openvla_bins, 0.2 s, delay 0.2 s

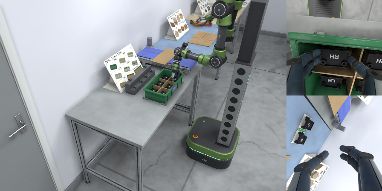R 565 -743 2472, -86 31 40, -50 -37 -78, 28, tips 0 -23 146, 12 22 146, -12 22 146. L 279 -147 2107, 5 78 63, -49 57 -66, 65, tips 0 41 145, 12 -41 147, -12 -41 147. Base. Camera 2032, -1 -81 -58

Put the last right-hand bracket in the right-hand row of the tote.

128 128 128 128 128 128 57 128 128 128 128 128 128 128 128 128 126 126 124 128 128 128 150 128 131 128 128 125 128 128 125 128 128 128 128
